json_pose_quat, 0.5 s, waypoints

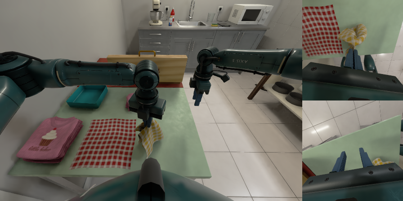R 526 -218 963, -9 -2 -100, -99 12 9, 39. L 376 12 984, 0 1 -100, -34 -94 -1, 2. Base. Head 0 43. Camera 112 0 1349, 73 0 -68, 0 -100 0
{"right": {"position": [0.526, -0.218, 0.963], "rotation": [0.039, 0.663, -0.747, -0.023], "gripper": 0.039}, "left": {"position": [0.376, 0.012, 0.984], "rotation": [0.004, -0.985, 0.170, -0.002], "gripper": 0.002}, "base": [0.000, 0.000, 0.000], "head": [-0.001, 0.752]}

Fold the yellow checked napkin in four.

{"right": {"position": [0.527, -0.218, 0.963]}, "left": {"position": [0.393, 0.046, 1.017], "rotation": [0.005, -0.958, 0.288, -0.011], "gripper": 0.001}}
